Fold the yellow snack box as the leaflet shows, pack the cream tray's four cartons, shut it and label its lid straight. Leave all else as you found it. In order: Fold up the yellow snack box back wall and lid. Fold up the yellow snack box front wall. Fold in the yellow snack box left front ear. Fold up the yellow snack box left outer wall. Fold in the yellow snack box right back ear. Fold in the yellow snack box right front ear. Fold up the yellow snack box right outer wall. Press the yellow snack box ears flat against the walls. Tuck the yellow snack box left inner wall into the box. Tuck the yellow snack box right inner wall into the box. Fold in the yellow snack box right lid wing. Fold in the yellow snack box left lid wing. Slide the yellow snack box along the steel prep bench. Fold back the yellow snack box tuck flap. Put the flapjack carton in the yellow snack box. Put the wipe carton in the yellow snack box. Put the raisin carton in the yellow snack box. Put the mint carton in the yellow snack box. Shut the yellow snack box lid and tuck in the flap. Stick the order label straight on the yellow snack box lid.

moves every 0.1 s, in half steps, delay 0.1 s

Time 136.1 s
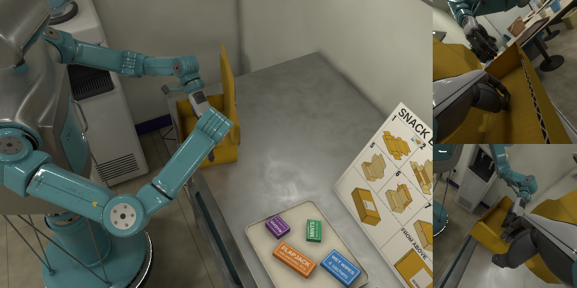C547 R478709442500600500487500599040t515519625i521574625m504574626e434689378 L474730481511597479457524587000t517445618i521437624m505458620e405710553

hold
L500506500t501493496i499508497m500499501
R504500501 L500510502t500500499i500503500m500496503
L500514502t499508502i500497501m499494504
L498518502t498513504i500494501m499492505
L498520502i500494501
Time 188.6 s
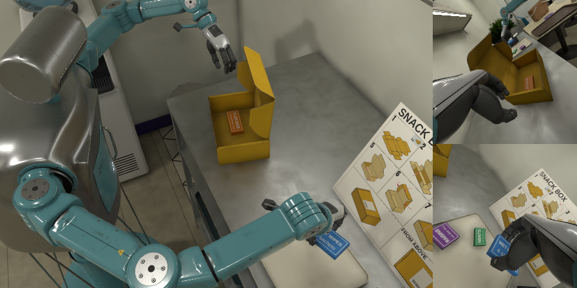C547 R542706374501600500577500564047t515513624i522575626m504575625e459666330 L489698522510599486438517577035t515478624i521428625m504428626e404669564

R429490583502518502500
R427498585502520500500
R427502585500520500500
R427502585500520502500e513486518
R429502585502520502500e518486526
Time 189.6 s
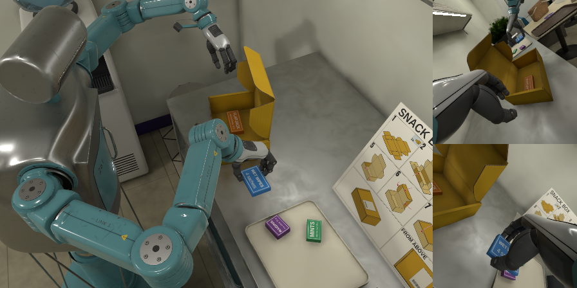C547 R504703417500600500594500534047t515513624i522575626m504575625e463661337 L489698522510599486438517577035t515478624i521428625m504428626e404669564

R436500588500520502500t502514498i499491498
R443502593500518502500e529490605
R458502601500514500500e521488616
R475502607500510500500e511492622
R485502609500508500500e503496617
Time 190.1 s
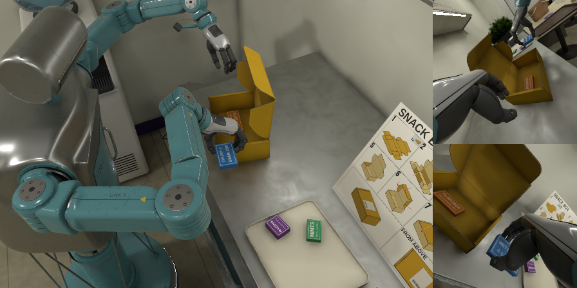C547 R489704441500600500598500518046t516513624i521575625m504575625e471659363 L489698522510599486438517577035t515478624i521428625m504428626e404669564

R493504608500506500500e494500612
R503510605502504500500e487504605
R511518593502504500500
R533538558
R550556521t500515499m500495499
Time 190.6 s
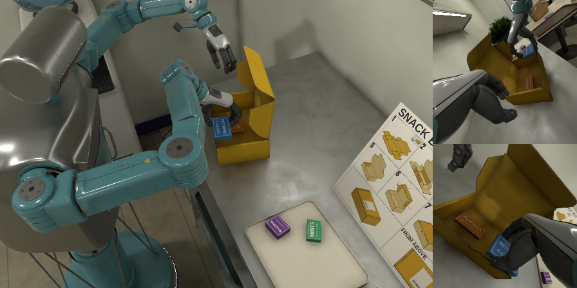C547 R487706468499600500599501512046t516513624i521575625m504575625e469659392 L489698522510599486438517577035t515478624i521428625m504428626e404669564

R552564499
R544560496
R528554498
R514548500
R506544501e496538503
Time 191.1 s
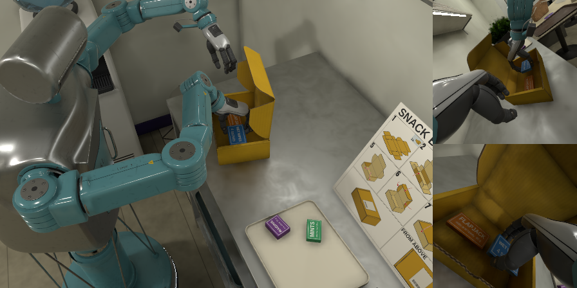C547 R498720471499600500599501512047t516513625i521575625m504575626e468668395 L489698522510599486438517577035t515478624i521428625m504428626e404669564

R504540501
R504528499
hold
hold
Rt499515498
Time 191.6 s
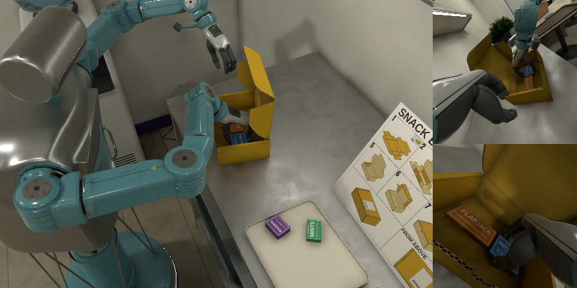C547 R499729471500600500599500512047t516513625i521575625m504575626e468674395 L489698522510599486438517577035t515478624i521428625m504428626e404669564

hold
Rt500507499i500496499m500498499
R500498500t501500500i500500501m500499500
R500496500t501499500i500501500m500501500
R500496500t501499500i500502500m500502500
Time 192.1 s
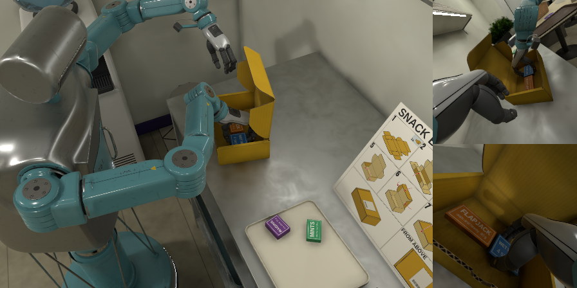C547 R499728471500600500599500512049t515512625i521576626m504575626e468674395 L489698522510599486438517577035t515478624i521428625m504428626e404669564

R498480500t500498500i500502499m500502500
R496452501t500498500i500503500m500503500
R488432500t500493500i500509500m500510500
R476426499t500495500i500510500m500510500
R459426498t500497500
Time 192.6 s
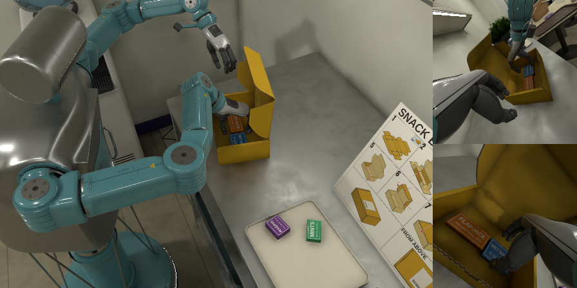C547 R498718471500600500599500512060t515507625i521582625m504582626e468670394 L489698522510599486438517577035t515478624i521428625m504428626e404669564

R441428494i500503500e502444498
R443444470t500501500e506442473
R468470430498498500500e513462436
R490488402498496500500
R503496391
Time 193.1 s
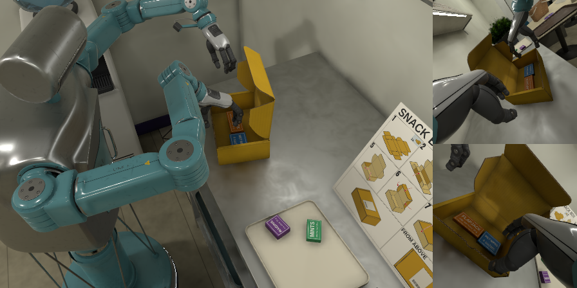C547 R487704462501600500599499513066t515506625i521587625m504587626e470659388 L489698522510598486438517577035t515478624i521428625m504428626e404669564

R509500392500494502500
R515500393500490502500e495502381
R525500395498486502500e485504383
R538498400498482500500e477518384
R549498406500478500500e468520389
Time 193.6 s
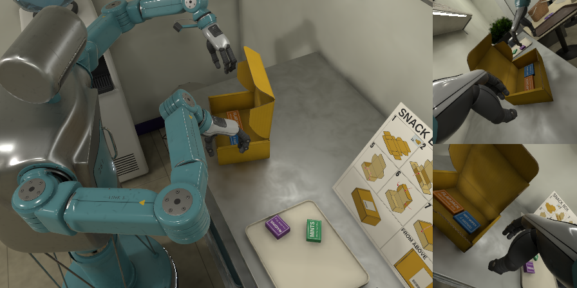C547 R491703434500600500598500522066t515506625i521587625m504587626e470659358 L489698522510598486438517577035t515478624i521428625m504428626e404669564

R558500409500474502500e461514398
R562498410500472500500e457508409
R562500412498472500500
R561502415498472500500
R559508417500474500500
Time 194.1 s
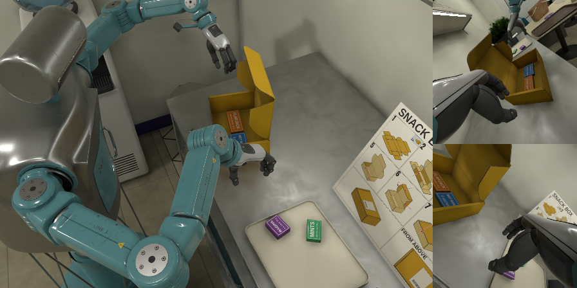C547 R506703410500600500589500545066t515506625i521587625m504587626e461663332 L489698522510599486438517577035t515478624i521428625m504428626e404669564

R554522424500478500500
R547542433500484500500
R537558446500490498500
R530570457
R520558471
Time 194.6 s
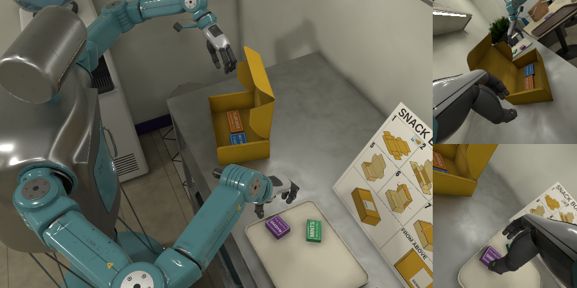C547 R519713393500600500581500558066t515506625i521587625m504587626e453668323 L489698522510599486438517577035t515478624i521428625m504428626e404669564

R508530487
hold
hold
R500500500
R500504500t500502500i500497500m500497500
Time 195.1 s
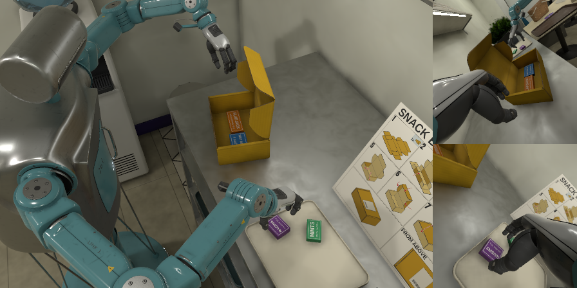C547 R520718390500600500582500558066t515506625i521587625m504587626e452672322 L489698522510599486438517577035t515478624i521428625m504428626e404669564

R500524500t500503500i500498500m500499500e500502500
R500546500t500513499i500492500m500496499
R500548500t500503500i500498500m500498500
R500538500t500509500i500493500m500495500
R500520500t500496500i500502500m500499500
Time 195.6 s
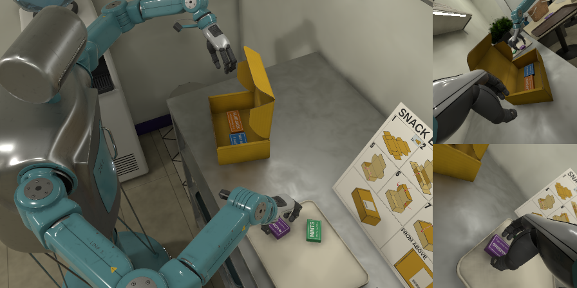C547 R520727390500600500582500558054t515514624i521582625m504584625e452674322 L490698522510599486438517577035t515478624i521428625m504428626e404669564

R500508500
hold
hold
hold
Rt500505500i500495500m500495500
hold
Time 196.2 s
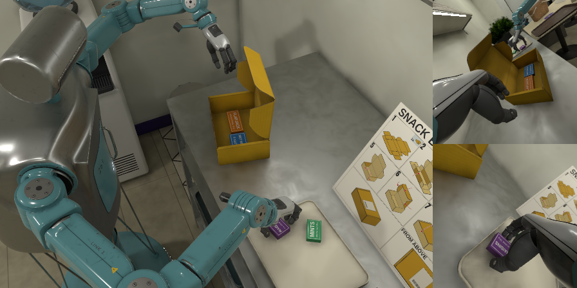C547 R520729390500600500582500558057t515511624i521583625m504583625e452675322 L489698522510599486438517577035t515478624i521428625m504428626e404669564

Rt500505500i500495500m500495500
Rt500504500i500495500m500495500
Rt500504500i500495500m500495500
Rt500504500i500495500m500495500
Rt500504500i500495500m500495500
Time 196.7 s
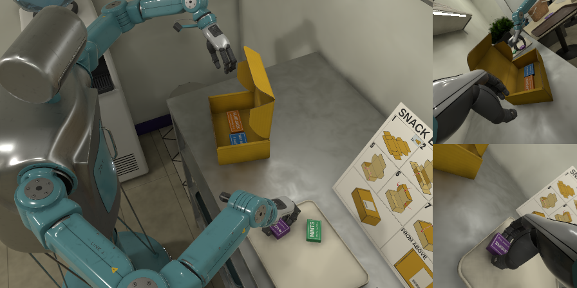C547 R520728390500600500582500558042t516518624i521575625m504575625e452675322 L489698522510599486438517577035t515478624i521428625m504428626e404669564

Rt500504500i500495500m500495500
Rt500502500i500499500m501500500
Rt500507499i500496499m500499499
Rt500513498i500494499m500498499
Rt501514497i500492498m500496498
Rt501514497i500491498m500495499
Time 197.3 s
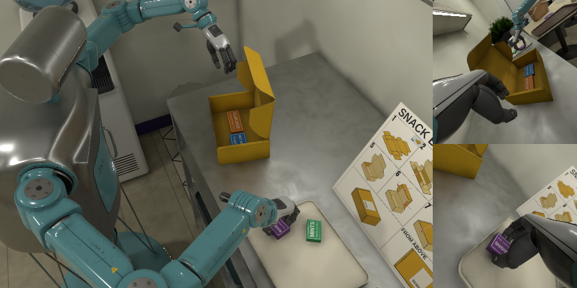C547 R520728390500600500582500558038t515519624i521572625m504573625e452675322 L489698522510599486438517577035t515478624i521428625m504428626e404669564

Rm500494499
Rt501513498
hold
hold
R498474500
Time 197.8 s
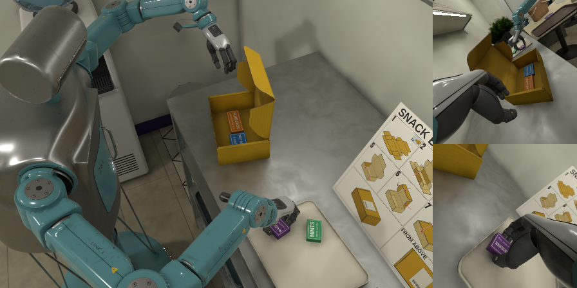C547 R520729390500600500582500558037t515520624i521572625m504572625e452675322 L489698522510599486438517577035t515478624i521428625m504428626e404669564

R497444505
R492416513
R482406527500502502500
R468412545500508502500e514458512
R458428561500512500500
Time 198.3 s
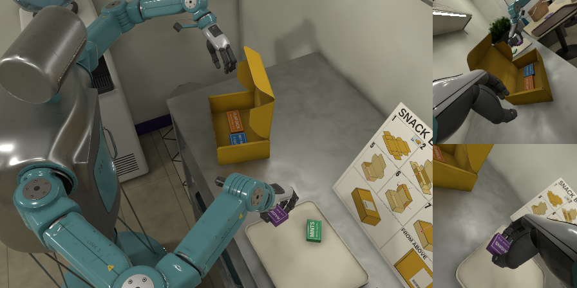C547 R518713393500600500582500557037t515520624i521572625m504572625e453670322 L489698522510599486438517577035t515478624i521428625m504428626e404669564

R448456574500518500500
R441480585500524500500
R438496590500528500500
R438502590500528502500
R438502590500528502500e544486585
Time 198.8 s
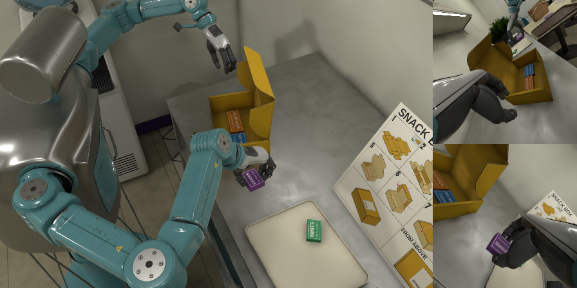C547 R505703412500600500591500542037t515520624i521572625m504572625e461664332 L489698522510599486438517577035t515478624i521428625m504428626e404669564

R438502592500528500500e542484599
R443502595500524500500e536486610
R452502600500520500500
R466502602500516500500
R479502606500510500500
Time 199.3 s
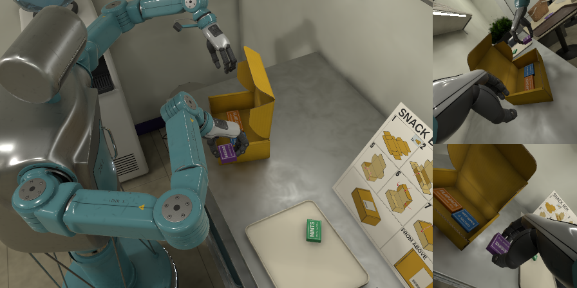C547 R489703437500600500598500520037t515520624i521572625m504572625e470661359 L489698522510599486438517577035t515478624i521428625m504428626e404669564

R489502609500506500500
R491502608500504500500e492496610
R493502608e481478608
R495502608502502500500e473472605
R504512600502504500500e467488598
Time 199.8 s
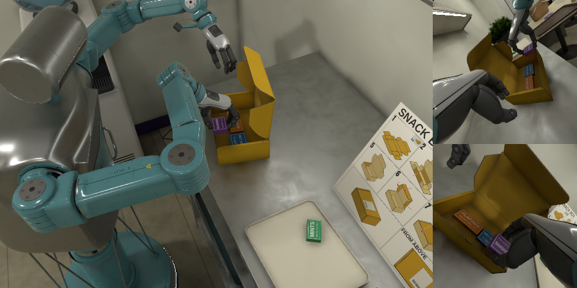C547 R486704465500600499599501514037t515520624i521572625m504572625e470659389 L490698522510599486438517577035t515478624i521428625m504428626e404669564

R519526588e468514585
R537544559t502514497e478536556
R549558531
R548562513
R540556508
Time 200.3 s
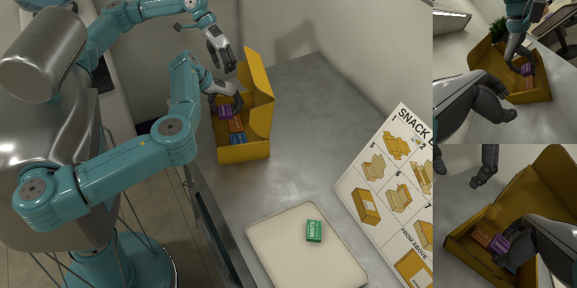C547 R491713485499600499599501511037t516520624i521572625m504572625e462663408 L489698522510599486438517577035t515478624i521428625m504428626e404669564

R527550506
R515544504
R508528499
hold
hold
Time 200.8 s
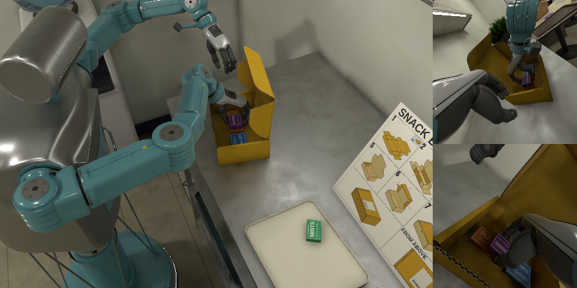C547 R497724486499600500599501512037t516520624i521572625m504572625e461670411 L489698522510599486438517577035t515478624i521428625m504428626e404669564

hold
R500498500t500510499i499493499m500496499
Rt500503500i500498500m500499500
R500496500t500499500i500501500m500501500
R498490500t500499500m500502500
R490464499t500499500i500502500m500502500
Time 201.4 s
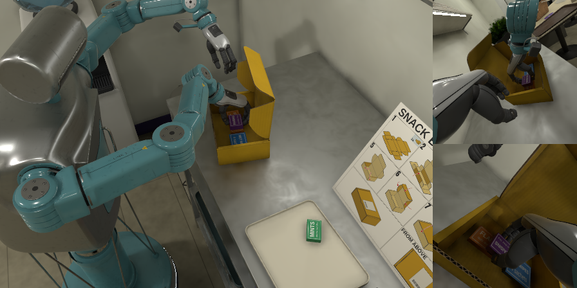C547 R497724486500600500599500512040t516518625i521573625m504573626e461670410 L489698522510599486438517577035t515478624i521428625m504428626e404669564

R477436495t500498500i500502500m500503500
R456420486t500495500i500506500m500506500
R439422472t500494500i500508500m500508500
R451442442500502500500t499495500
R471464413e531460419
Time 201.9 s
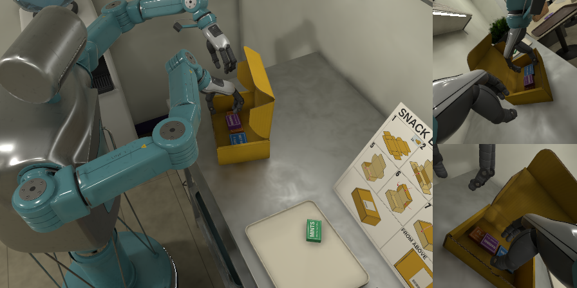C547 R488707482500600501599500512052t516513625i521580625m504580626e464662406 L489698522510599486438517577035t515478624i521428625m504428626e404669564

R491484394e531464403
R502494387498504502500e525482395
R506500384e519496392
R510500383
R518500384498504502500
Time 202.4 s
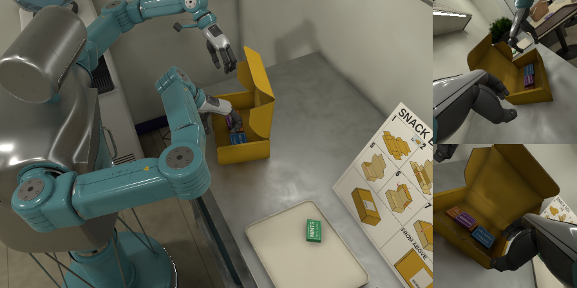C547 R486704454501600501600499510056t515511625i521582625m504582626e471656381 L489698522510599486438517577035t515478624i521428625m504428626e404669564

R529500389498506502500
R548500398498510500500
R566500408498512500500e485496421
R577500416498514500500
R582498422500514500500e486514447
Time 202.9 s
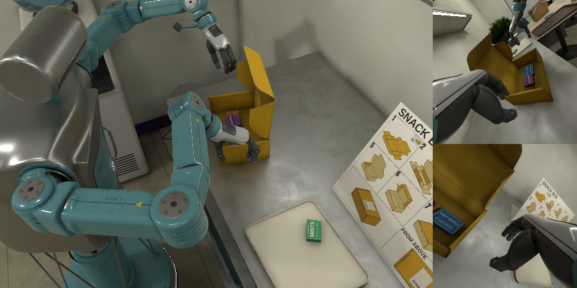C547 R498703427500600500600500502056t515511625i521582625m504582626e469657355 L489698522510599486438517577035t515478624i521428625m504428626e404669564

R584498423500514500500e488520457
R586498423500514500500e486510462
R586498423500514500500e488502469
R584500423500514500500e491502477
R582506426500514498500e494506485
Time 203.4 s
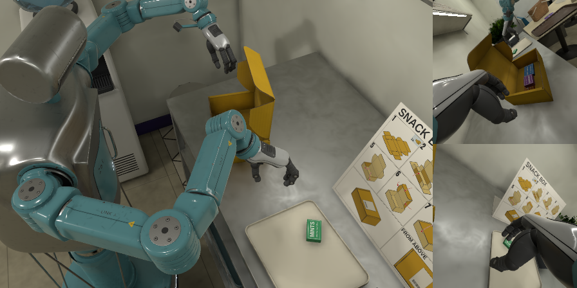C547 R520703407499600500599501489056t515511625i521582625m504582626e466660343 L489698522510599486438517577035t515478624i521428625m504428626e404669564

R579514430500512498500e497510490
R568532438500510498500e497518492
R559550447e500524498
R550566454
R541568464
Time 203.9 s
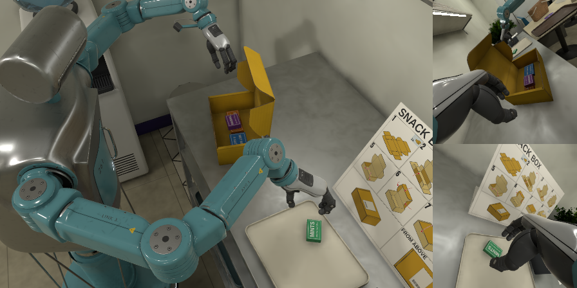C547 R539711390500600500598501481056t515511625i521582625m504582626e465663340 L489698522510599486438517577035t515478624i521428625m504428626e404669564

R523546478
R507518495
hold
hold
hold
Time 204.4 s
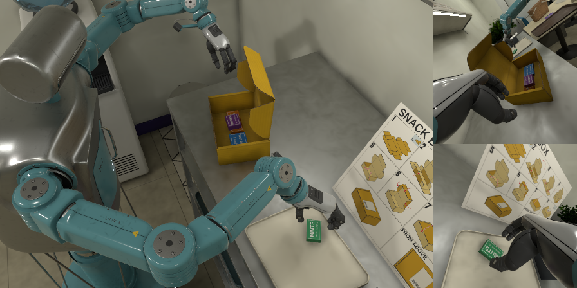C547 R543719387500600500598500481056t515511625i521582625m504582626e465668341 L489698522510599486438517577035t515478624i521428625m504428626e404669564

R498524500t500504500i500498500m500499500
R496546501t500508500i500496500m500497500
R496552501t500503500i500499500m500499500
R500538500t500499500m500499500
R500522500i500501500
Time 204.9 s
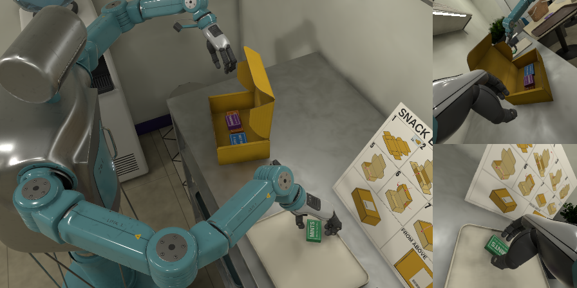C547 R543727387500600500598500481049t515516625i521580625m504581626e465672341 L490698522510599486438517577035t515478624i521428625m504428626e404669564

hold
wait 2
Rt500505500i500495500m500495500
hold
Rt500505500i500495500m500495500
Rt500505500i500495500m500494500
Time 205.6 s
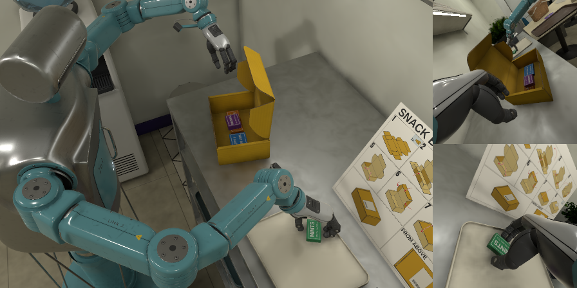C547 R543729387500600500598500481045t515517625i521577625m504577626e465673341 L489698522510599486438517577035t515478624i521428625m504428626e404669564

Rt500504500i500495500m500494500
Rt500504500i500495500m500494500
Rt500505500i500495500m500494500
Rt500501500i500495500m500497500
Rt500501500i500499500
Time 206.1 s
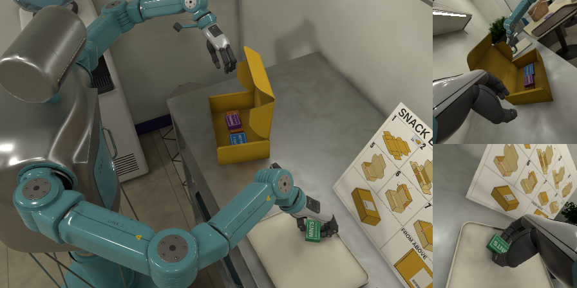C547 R543729386500600500598500481034t515521625i521570626m504570626e465673341 L489698522510599486438517577035t515478624i521428625m504428626e404669564

Rt500507499i500497499m500498499
Rt500513497i500495498m501496498
Rt501516496i499492498m501495498
hold
Rt501514497i499491498m500494498
hold
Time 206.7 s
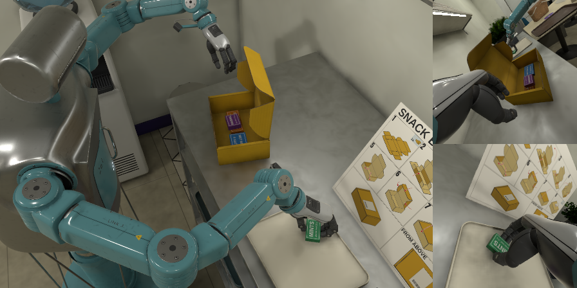C547 R543729386500600500598500481031t516523624i521569625m504569626e465673341 L489698522510599486438517577035t515478624i521428625m504428626e404669564

hold
R498472502
R495442505e501468496
R484416514e501456494
R471408526e502454498
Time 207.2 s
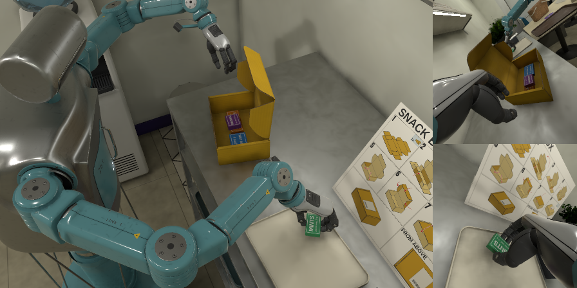C547 R542721387500600500598500481031t516523624i521569625m504569625e465670340 L489698522510599486438517577035t515478624i521428625m504428626e404669564

R455414541500498500500
R443428553500494500500
R430454563498490502500
R423478572500488502500
R420496574500488502500
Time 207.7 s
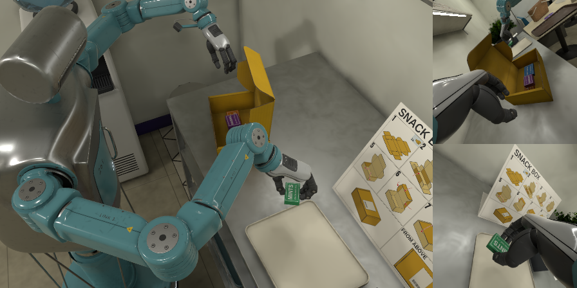C547 R528703400501600500599499486031t516523624i521569625m504569625e465661340 L489698522510599486438517577035t515478624i521428625m504428626e404669564

R418502576500488502500e509492523
R418502576500486502500e513492533
R418502576500486500500e513494536
R418502576500486500500e514496544
R418502576500488502500e516494552
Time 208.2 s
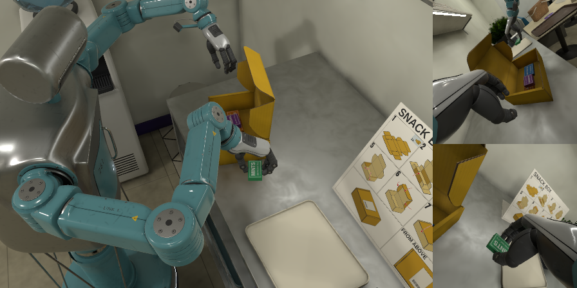C547 R506703420501600500600499498031t516523624i521569625m504569625e467660347 L489698522510599486438517577035t515478624i521428625m504428626e404669564

R423502580500488502500
R431502585500488502500
R449502594500490500500
R466504602500492500500e508496600
R481504608e501494605
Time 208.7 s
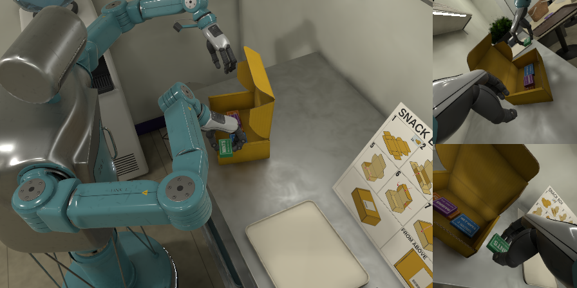C547 R489704443500600500600500508031t516523624i521569625m504569625e471659365 L489698522510599486438517577035t515478624i521428625m504428626e404669564

R493504608500496500500e494500602
R510514598500496500500e489508592
R525530577e488516570
R542548540502498500500e495526533
R553560505e502534500
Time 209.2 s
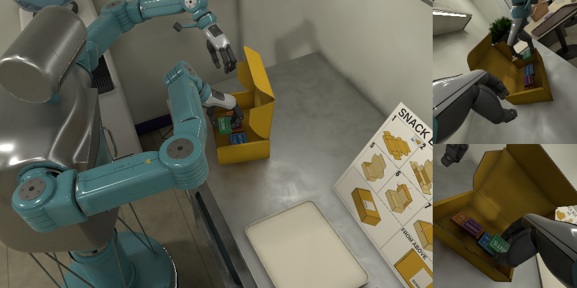C547 R490708467500600499599500511031t516523624i521569625m504569625e469660390 L489698522510599486438517577035t515478624i521428625m504428626e404669564

R549562491e504536487
R537556491
R522550497e500540498
R514544500e496544501
R506528501e496530501
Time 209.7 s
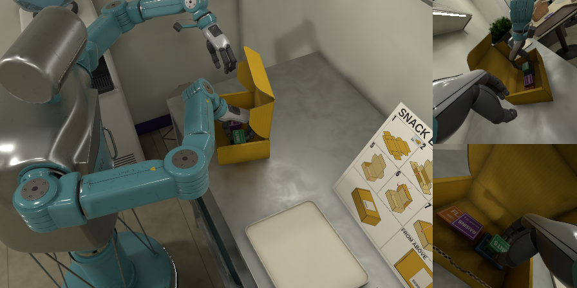C547 R500723466500600500599500511031t516523624i521569625m504569625e470669390 L489698522510599486438517577035t515478624i521428625m504428626e404669564

Re500512500
hold
hold
hold
R500498500t500507499i500495499m500497499 Lt500495500i500504500m500506500
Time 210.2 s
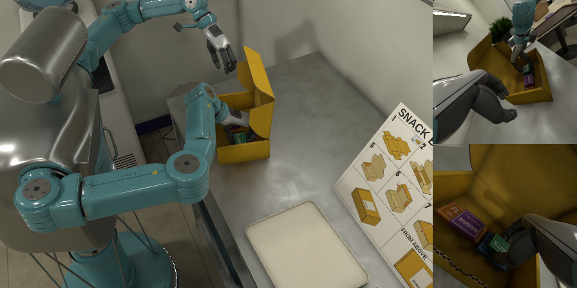C547 R500725466500600500599500511031t516523624i521569625m504569625e469673390 L490698522510599486438517577035t515478624i521428625m504428626e404669564

R500498500t499500500i500499500m500499500
R502496500t500499500i500501500m500501500 Li500504500m500506500
R500490500t500499500i500502500m500502500 Lt500496500i500504500m500506499
R494468499t500499500i500503500m500503500 Lt500496500i500504500m500506500
R484442500t500498500i500503500m500503500 Lt500496500i500504500m500505500
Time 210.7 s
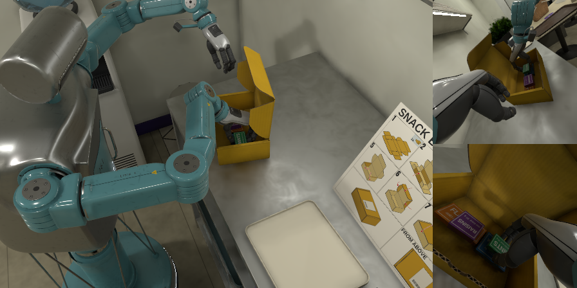C547 R500723466500600500599500511035t515521625i521571625m504571626e469672390 L489698522510599486438517577023t515473624i521434625m504436625e404669564

R464426505t500492500i500508500m500509500 Lt500496500i500505500m500505500
R445424512t500489500i500512500m500512500e498454512 Lt500496500i500504500m500505500
R440420517499496496500e494432515 Lt500496500i500505500m500505500
R450412519501490492500e492422511 Lt500496500i500505500m500505500
R470406518502484486500e488414502 Lt500496500i500505500m500506500
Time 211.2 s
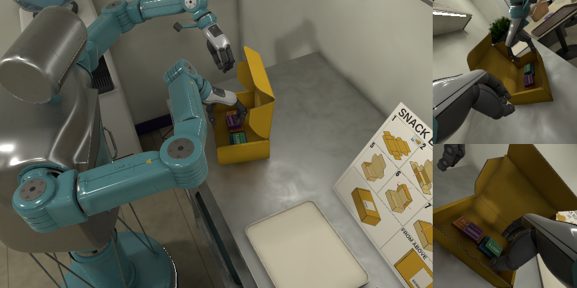C547 R489704469503600501599497514057t515511625i521583625m504583626e469661391 L489698522510599486438517577010t515467624i521440625m504444626e404669564

R488400518503480481500e487420494 Lt500496500i500505500m500505500
R502396516504482483500e483422492 Lt500496500i500505500
R508396513502486488500e479426493 Lt500495500i500505500e500496500
R517396508501492492500e473424494 Lt499495500i500504500
R523398505e469430498 Lt499495500i500503500
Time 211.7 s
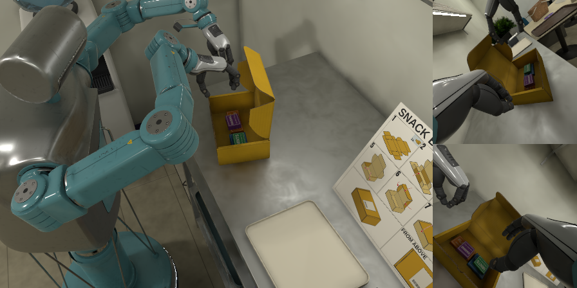C547 R488677473516599504595484527059t515510625i521584625m504584626e465640391 L489698522510599486438517577000t516461624i521447626m504449626e404669564

R529398504e466436505 Lt500493498i500506498m500503499
R535406505502498498500e467444507 Lt502484494i499512495m500505497
R558436510503492495500 Lt502486494
R583468516503488493500 Lt501491497i499507498m500502499
R600498518503484493500 Lt501498499i500503499m500499500
